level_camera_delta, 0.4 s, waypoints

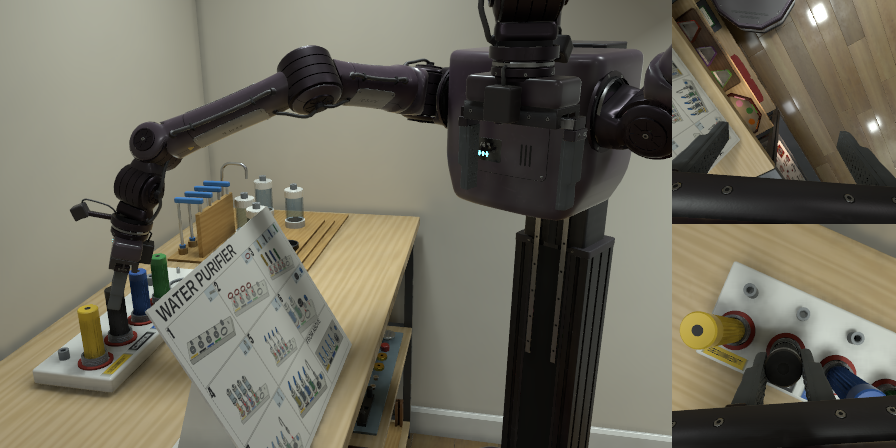R -403 471 1016, -30 95 -9, -28 0 96, 32. L 193 186 669, 0 100 0, 68 0 -74, 110. Base. Camera 1363, -1 32 95, 100 2 0

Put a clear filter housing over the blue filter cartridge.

R500498500500500500514 L500500500500500500500 B500500500
